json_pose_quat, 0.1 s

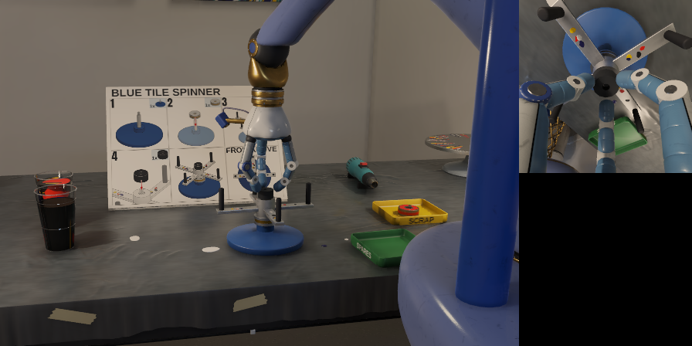R 426 373 119, 1 1 -100, 65 -76 0, 29, tips 0 -22 146, 21 10 146, -19 12 146. Base. Camera -597 384 395, 97 0 -24, 0 -100 1
{"arm": {"position": [0.426, 0.373, 0.119], "rotation": [0.002, -0.939, -0.345, -0.005], "gripper": 0.029, "thumb": [0.000, -0.022, 0.146], "index": [0.021, 0.010, 0.146], "middle": [-0.019, 0.012, 0.146]}, "base": [0.000, 0.000, 0.000]}

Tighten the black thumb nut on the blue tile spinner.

{"arm": {"position": [0.424, 0.371, 0.152], "rotation": [0.001, -0.939, -0.345, -0.005], "gripper": 0.049, "thumb": [0.000, -0.034, 0.146], "index": [0.030, 0.016, 0.147], "middle": [-0.030, 0.017, 0.147]}}
